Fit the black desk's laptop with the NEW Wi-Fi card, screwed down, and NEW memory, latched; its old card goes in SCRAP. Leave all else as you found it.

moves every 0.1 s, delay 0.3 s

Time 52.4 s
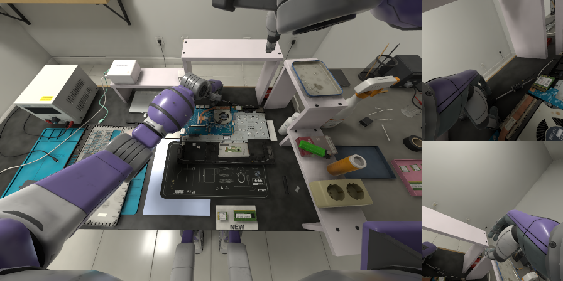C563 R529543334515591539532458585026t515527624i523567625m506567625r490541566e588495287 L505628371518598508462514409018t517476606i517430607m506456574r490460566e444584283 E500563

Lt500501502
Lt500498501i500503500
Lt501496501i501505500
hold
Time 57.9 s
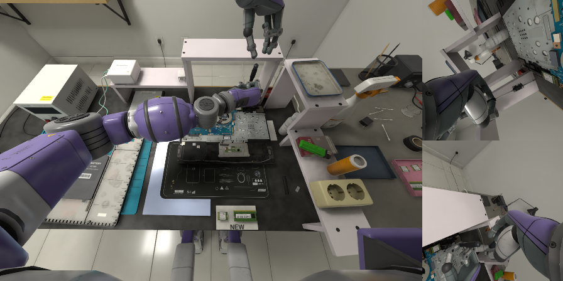C563 R529558349522590463589498546026t515527624i523567625m506567625r490541566e549499303 L531589353527510596404500527000t518463605i519446608m506455563r490458556e425571291 E500563

hold
hold
hold
hold
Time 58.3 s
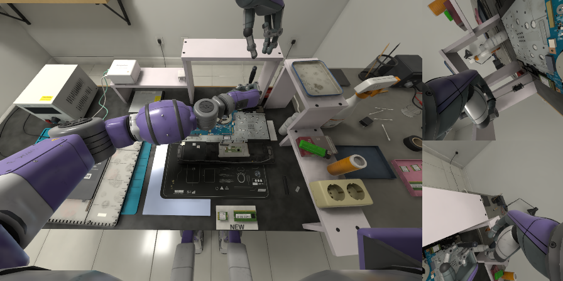C563 R529558349522590463589497546026t515527624i523567625m506567625r490541566e549499303 L531591353527511596404502527000t518463605i519446608m506455563r490458556e425573289 E500563

hold
L500501500
L499502500
L499502500
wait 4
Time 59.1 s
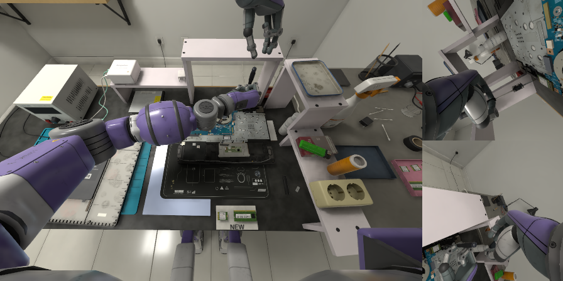C563 R529558349522590463589498546026t515527624i523567625m506567625r490541566e549499303 L531592353527511596404501527000t518463605i519446608m506455563r490458556e425574289 E500563

hold
hold
L500501500
hold
L500502500t503475482i507526476r500499499
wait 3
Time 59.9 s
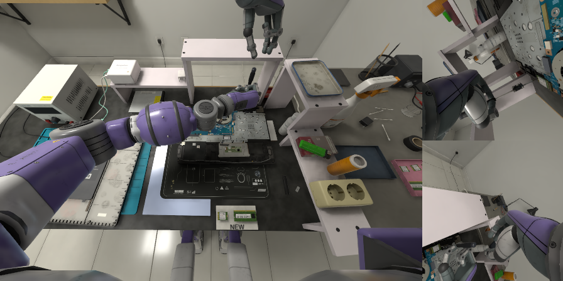C563 R529558349522590463589497546026t515527624i523567625m506567625r490541566e549499303 L531592353527511596404501527000t518463605i519446608m506455563r490458556e425574289 E500563

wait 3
L500499500
L500498500
L500498500
L500498500
